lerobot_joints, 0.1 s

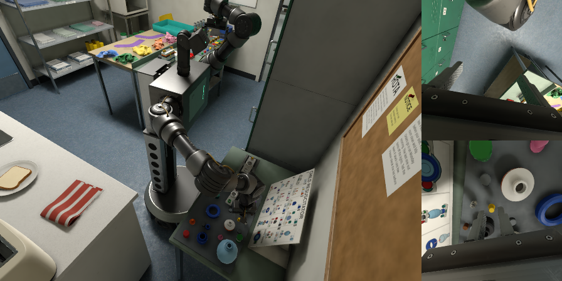R joints 92 37 -125 90 -56 2 33, 534 -335 792, 0 0 -100, -94 -34 0, 25. L joints 140 -11 16 126 83 81 -161, 75 380 1361, -6 14 -99, -99 -12 4, 110. Torso joints 728. Base. Camera 484 -893 1807, -19 69 -69, 93 35 9
{"right_j1.pos": 91.9, "right_j2.pos": 36.9, "right_j3.pos": -125.2, "right_j4.pos": 89.8, "right_j5.pos": -55.8, "right_j6.pos": 1.9, "right_j7.pos": 32.9, "right_grip.pos": 23, "left_j1.pos": 140.0, "left_j2.pos": -10.8, "left_j3.pos": 15.9, "left_j4.pos": 126.4, "left_j5.pos": 82.7, "left_j6.pos": 81.0, "left_j7.pos": -161.3, "left_grip.pos": 100, "t1.pos": 728.4, "forward.pos": 0.0, "left.pos": 0.0, "turn_left.pos": 0.0}

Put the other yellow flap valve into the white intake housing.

{"right_j1.pos": 91.6, "right_j2.pos": 36.6, "right_j3.pos": -125.2, "right_j4.pos": 89.6, "right_j5.pos": -55.6, "right_j6.pos": 1.7, "right_j7.pos": 33.0, "right_grip.pos": 23, "left_j1.pos": 140.1, "left_j2.pos": -10.8, "left_j3.pos": 16.1, "left_j4.pos": 126.3, "left_j5.pos": 82.8, "left_j6.pos": 80.9, "left_j7.pos": -161.1, "left_grip.pos": 100, "t1.pos": 728.3, "forward.pos": 0.0, "left.pos": 0.0, "turn_left.pos": 0.0}
